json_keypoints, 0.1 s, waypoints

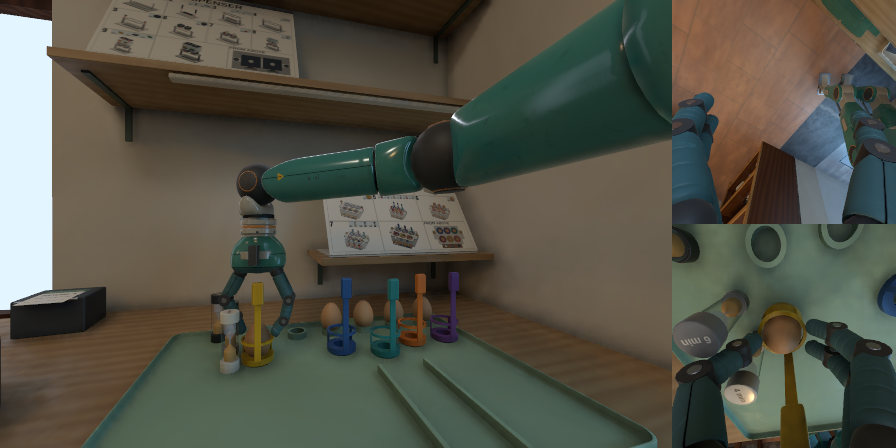R 583 -310 63, -5 3 -100, -67 -75 1, 41, tips 0 -30 146, 12 28 147, -12 28 147. L 246 470 242, 0 0 -100, 0 -100 0, 126, tips 0 75 145, 12 -74 147, -12 -74 147. Base. Head -46 0. Camera 167 -65 230, 70 -72 0, -72 -70 0
{"right": {"points": [588.3, -313.4, 182.5, 603.1, -287.5, 62.3, 562.2, -333.2, 63.0], "thumb": [0.0, -29.9, 145.6], "index": [11.5, 28.4, 147.0], "middle": [-11.5, 28.5, 147.0]}, "left": {"points": [245.2, 470.5, 362.4, 245.5, 397.3, 242.5, 245.6, 543.4, 242.3], "thumb": [0.0, 75.1, 145.4], "index": [11.5, -74.0, 146.6], "middle": [-11.5, -74.0, 146.6]}, "base": [0.0, 0.0, 0.000], "head": [-0.802, 0.000]}

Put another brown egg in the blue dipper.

{"right": {"points": [588.2, -317.6, 200.5, 604.4, -290.2, 80.2, 560.8, -339.0, 81.0], "thumb": [0.0, -32.9, 145.6], "index": [11.5, 32.4, 147.0], "middle": [-11.5, 32.5, 147.0]}, "left": {"points": [245.3, 469.5, 361.7, 245.3, 396.4, 241.7, 245.3, 542.5, 241.7]}, "base": [-0.1, -0.2, 0.000], "head": [-0.796, 0.000]}
